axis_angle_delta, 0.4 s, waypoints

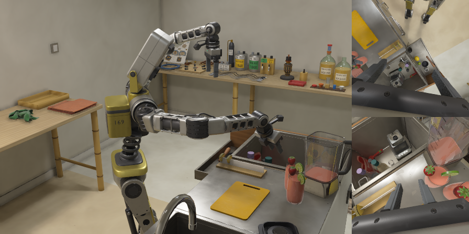R 600 -360 179, 53 23 -82, 40 -91 1, 39. L 403 -24 467, 0 0 -100, 0 100 0, 110. Base. Camera -178 -1889 956, 19 92 -35, 98 -21 -2

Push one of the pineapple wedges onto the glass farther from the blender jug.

right position: -6.7 10.0 -2.1; rotation: -0.01 -0.01 1.00 10.6; gripper: 3.3
left position: 0.0 0.0 0.0
